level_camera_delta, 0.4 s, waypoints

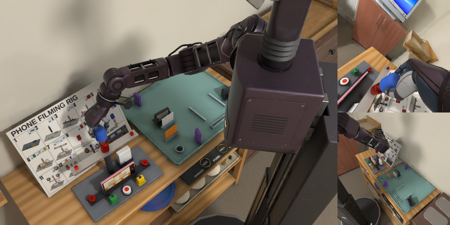R -241 911 696, 1 100 1, -78 1 -63, 18, tips 12 19 104, 12 62 105, 6 38 53, -9 36 47, -19 36 43. Base. Camera 1184, -1 76 65, 100 1 0

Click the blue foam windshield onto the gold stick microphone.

R500501499501500499507t500493500i500506500m500499500r501500500l500500500 B500500500
